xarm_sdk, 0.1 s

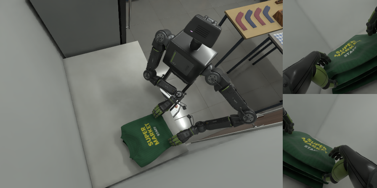R 381 122 91, 59 0 -81, 79 -24 57, 62, tips 15 8 124, 21 85 125, 4 86 126, -13 86 121, -28 88 109. L 442 315 91, 52 -22 -83, -79 25 -56, 63, tips 15 -8 124, 21 -85 125, 4 -85 126, -13 -86 121, -28 -88 109. Base. Camera 765 159 1261, -33 -21 -92, -69 72 8
right.set_servo_cartesian([381.4, 121.8, 91.3, 144.9, -8.0, 78.4])
right.set_gripper_position(551)
right.move_thumb(14.8, 8.4, 124.1)
right.move_index(20.8, 85.4, 125.3)
right.move_middle(4.0, 85.8, 125.6)
right.move_ring(-12.8, 85.9, 121.4)
right.move_little(-27.7, 87.8, 109.5)
left.set_servo_cartesian([441.9, 315.4, 90.8, -145.8, -2.8, -109.1])
left.set_gripper_position(556)
left.move_thumb(15.1, -7.5, 124.4)
left.move_index(20.9, -85.2, 125.4)
left.move_middle(3.9, -85.4, 125.8)
left.move_ring(-12.6, -85.7, 121.4)
left.move_little(-27.6, -87.8, 109.4)
base.move(0.0, 0.0, 0.0)

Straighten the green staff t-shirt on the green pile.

right.set_servo_cartesian([381.3, 122.0, 91.3, 144.9, -8.0, 78.4])
right.set_gripper_position(550)
right.move_thumb(14.9, 8.1, 124.2)
right.move_index(20.8, 85.6, 125.7)
right.move_middle(4.0, 85.2, 124.9)
right.move_ring(-12.7, 85.9, 121.4)
right.move_little(-27.6, 87.9, 109.4)
left.set_servo_cartesian([442.0, 315.6, 90.9, -145.8, -2.7, -109.1])
left.set_gripper_position(551)
left.move_thumb(15.3, -7.6, 124.4)
left.move_middle(4.0, -84.8, 125.8)
left.move_ring(-12.5, -85.9, 122.0)
left.move_little(-27.6, -88.0, 109.4)
base.move(-0.1, -0.1, 0.0)
